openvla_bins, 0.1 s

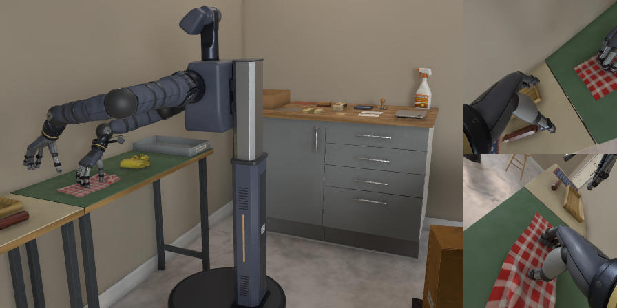R -571 118 1872, 1 97 24, -43 22 -87, 67, tips 14 5 124, 21 87 125, 4 86 125, -13 88 122, -28 89 109. L -662 48 1618, 2 97 25, 89 10 -45, 96, tips 15 12 123, 21 -106 124, 4 -106 126, -13 -107 121, -28 -105 102. Base. Camera 585, -2 -97 -25

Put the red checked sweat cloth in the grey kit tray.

128 127 128 128 128 128 173 129 129 128 128 128 128 128 128 128 128 128 128 128 128 128 128 128 128 128 128 128 255 128 128 128 128 128 128 128 128 128 128 128 128 128 128 128 128 128 128
